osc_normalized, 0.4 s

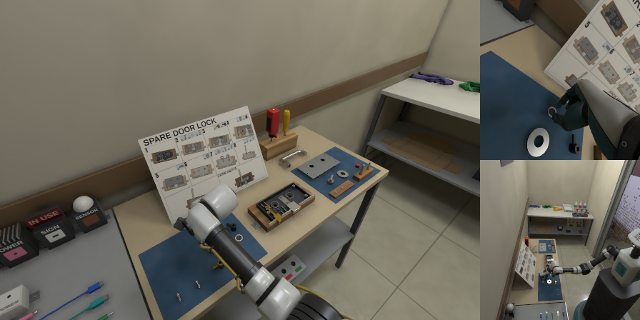R 632 -333 836, 0 0 -100, 97 -25 0, 3, tips 15 33 124, 16 60 125, 6 44 74, -10 40 66, -22 39 59. Base. Camera 234 -66 1452, 52 -59 -61, -76 -65 -3

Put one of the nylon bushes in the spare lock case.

[-0.002, 0.000, -0.068, 0.000, 0.000, 0.000, 0.93, 0.000, 0.000, 0.000, 0.000, 0.000, 0.000, 0.000, 0.000, 0.000, 0.000, 0.000, 0.000, 0.000, 0.000, 0.000, 0.000, 0.000, 0.000]
